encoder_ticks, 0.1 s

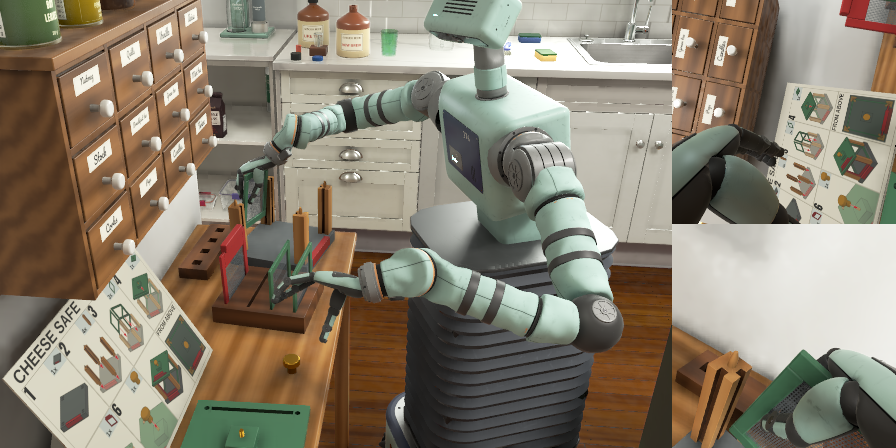R joints 46 62 -34 118 62 -94 116, 556 -242 886, 19 25 -95, 89 -45 6, 0, tips 14 33 105, 17 46 106, 4 45 104. L joints 9 61 4 121 48 -40 6, 543 351 939, 69 16 -71, -64 58 -50, 81, tips 13 10 103, 18 -89 104, 3 -90 105. Torso joints 194. Base. Camera 712 1263 1583, -22 -86 -45, -97 24 0
2573,2749,1657,3391,2751,979,3366,0,14,33,105,17,46,106,4,45,104,2154,2742,2089,3430,2597,1590,2118,81,13,10,103,18,-89,104,3,-90,105,194,0,0,2048

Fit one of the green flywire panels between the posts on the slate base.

2583,2741,1653,3393,2757,939,3409,0,12,50,98,17,34,100,4,40,102,2154,2742,2089,3430,2596,1590,2118,81,13,10,103,18,-89,104,3,-89,105,194,0,0,2048
